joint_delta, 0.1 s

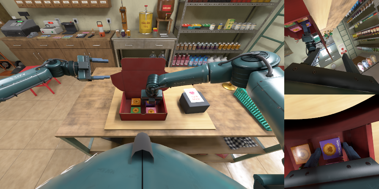R joints 92 18 -116 91 -103 62 -100, 499 -50 36, 24 0 -97, 0 -100 0, 72. L joints 71 62 -77 90 -22 44 58, 545 180 249, 31 -93 -21, 77 12 62, 72. Torso joints 406. Base. Head 0 46. Camera 110 0 515, 69 0 -72, 0 -100 0

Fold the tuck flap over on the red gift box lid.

R520507511515516516497500 L500501500501500500500476 B500500500
